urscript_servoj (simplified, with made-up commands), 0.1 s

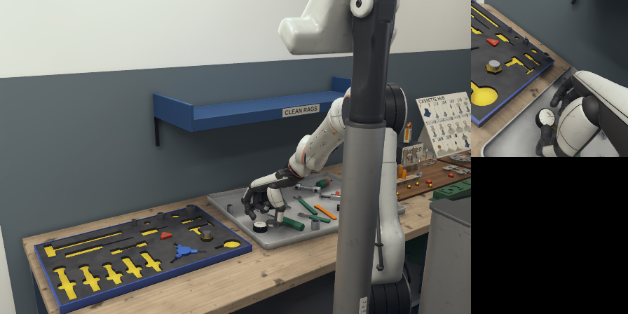R joints 17 5 118 37 44 -80, 592 -30 845, -1 13 -99, 94 34 4, 27, tips 23 33 154, 24 100 157, 9 62 105, -14 57 94, -30 56 85. Torso joints 344. Base. Camera -508 545 1436, 87 -39 -29, -41 -91 -1
servoj([0.3024, 0.0810, 2.0569, 0.6465, 0.7749, -1.4032])
rq_move(205)
set_thumb([0.023, 0.033, 0.154])
set_index([0.024, 0.100, 0.157])
set_middle([0.009, 0.062, 0.105])
set_ring([-0.014, 0.057, 0.094])
set_little([-0.030, 0.056, 0.085])
set_torso([0.344])
set_base([0.000, 0.000, 0.0000])

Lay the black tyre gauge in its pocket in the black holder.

servoj([0.3018, 0.0872, 2.0582, 0.6553, 0.7691, -1.4101])
rq_move(206)
set_thumb([0.023, 0.032, 0.156])
set_index([0.023, 0.101, 0.158])
set_little([-0.030, 0.056, 0.084])
